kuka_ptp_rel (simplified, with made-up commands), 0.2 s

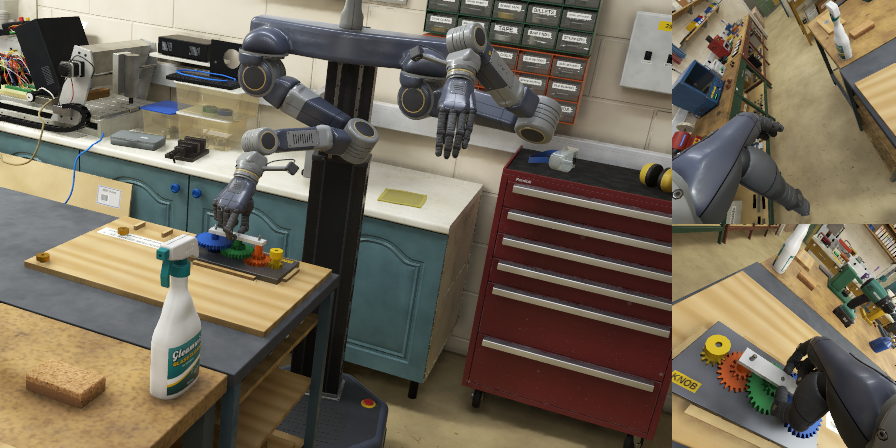R joints -81 63 104 118 -40 -58 -33, 445 -153 71, 3 0 -100, 98 -21 3, 9, tips 18 30 107, 18 63 108, 6 45 62, -10 42 56, -22 42 51. L joints 66 93 -50 108 81 -99 39, 447 278 360, 0 0 -100, -100 0 0, 96, tips 15 12 123, 21 -106 124, 4 -106 125, -13 -107 122, -28 -104 102. Torso joints 650. Base. Camera 2034 261 724, -93 -11 -34, -16 98 11

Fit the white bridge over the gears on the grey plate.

R: GRIP(9.3)
R: SET_thumb({thumb_x 0.0, thumb_y -3.0, thumb_z 1.0})
R: SET_index({index_x -0.3, index_y 6.0, index_z 2.0})
R: SET_ring({ring_x 0.2, ring_y -1.0, ring_z 0.1})
